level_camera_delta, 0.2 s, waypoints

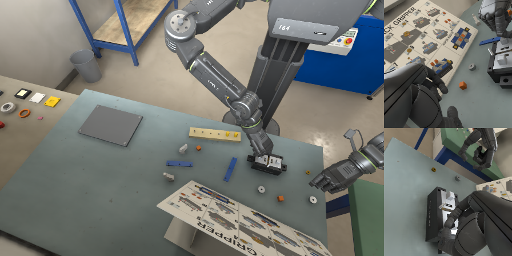R 225 629 310, 0 100 0, 67 0 -74, 0, tips 14 32 91, 16 44 92, 6 38 53, -8 36 47, -18 35 43. L 368 597 188, -21 98 -6, 87 22 44, 13, tips 14 -21 91, 14 -58 91, 5 -37 63, -8 -34 55, -18 -33 50. Base. Camera 677, -1 84 54, 100 1 0

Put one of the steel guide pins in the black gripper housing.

R500500500t500498500i500502500m500500500r500499500l500500500 L500500500t500500499i500501500m500500500r500500500l501500500 B500500500
